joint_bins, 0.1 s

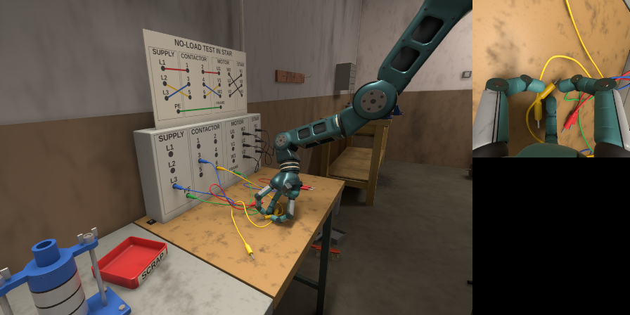R joints 0 21 47 28 -90 -4, 478 111 10, 35 40 -85, 93 -24 27, 25, tips 0 -20 136, 18 10 136, -18 10 137. Torso joints 788. Base. Camera 194 667 381, 55 -79 -27, -82 -57 -4

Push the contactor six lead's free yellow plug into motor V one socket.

128 130 123 128 131 127 26 128 129 128 127 128 128 129 128 128 128 128 128 128
